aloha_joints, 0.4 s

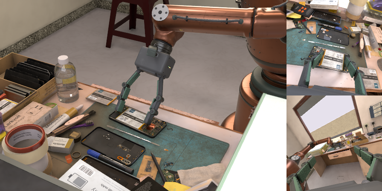R joints 47 44 8 104 -63 73 -30, 571 -129 1073, 14 99 -7, 98 -15 -15, 138. L joints 51 94 -40 97 -126 77 83, 645 627 789, 37 56 -74, 84 -54 0, 88. Torso joints 193. Camera 580 1456 1419, 4 -82 -57, -100 -4 -1
[0.899, 1.641, -0.699, 1.694, -2.204, 1.340, 1.442, 0.64, 0.815, 0.762, 0.139, 1.821, -1.107, 1.280, -0.519, 1.00, 0.193]

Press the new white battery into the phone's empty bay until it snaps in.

[0.895, 1.641, -0.699, 1.692, -2.203, 1.331, 1.448, 0.57, 0.817, 0.762, 0.138, 1.820, -1.108, 1.279, -0.518, 1.00, 0.193]
